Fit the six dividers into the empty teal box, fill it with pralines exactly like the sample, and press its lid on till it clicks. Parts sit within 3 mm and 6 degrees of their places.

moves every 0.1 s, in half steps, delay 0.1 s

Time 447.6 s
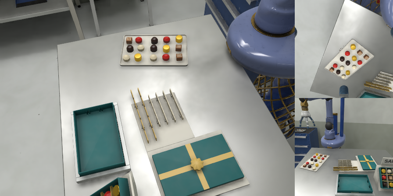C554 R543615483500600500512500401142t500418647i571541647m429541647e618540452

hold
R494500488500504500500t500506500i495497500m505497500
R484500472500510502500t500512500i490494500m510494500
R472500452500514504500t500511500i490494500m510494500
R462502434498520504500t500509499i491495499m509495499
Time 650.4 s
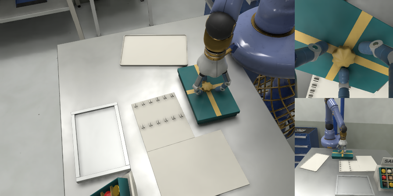C554 R542677386500600499515499401053t500465646i529517646m471517646e571552431

R500496500t500520494i476486490m525486489
R500486500t500526490i469482483m531482482
R502474502t500493503i508505504m491505504
R502456502t500487505i515509506m484509506
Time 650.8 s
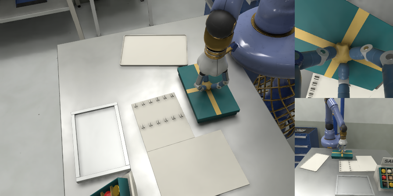C554 R542675386500600499515499401022t500479642i516509642m485508642e572551432

R500434500t500485505i517510506m482511506
R502422502t500495501i507504501m493504501
R506418506t500501500i500500499m500500499
R512422510
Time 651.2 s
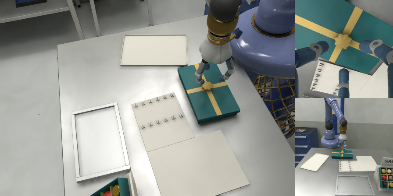C554 R543661386499600499515499401053t500466647i530517647m470517647e580547436

R514436512i498499500m502499500
R512454512
R508472508
R506486506
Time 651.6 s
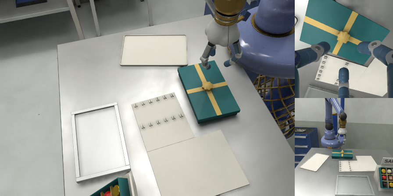C554 R545648388499600499515499401048t500468647i528516647m472516647e592543441

hold
hold
hold
hold
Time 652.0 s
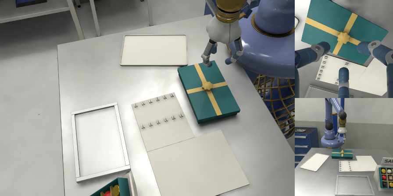C554 R546647389500600499515499401048t500468647i528516647m472516647e594542441

hold
hold
hold
hold
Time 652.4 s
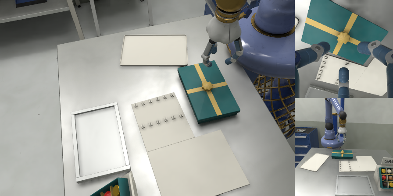C554 R546647389500600499515499401048t500468647i528516647m472516647e593542441

hold
hold
hold
hold
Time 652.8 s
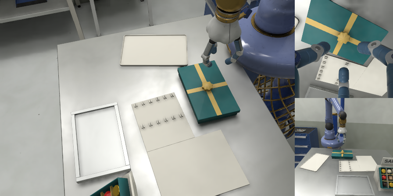C554 R546647389500600499515499401048t500468647i528516647m472516647e593542441

done
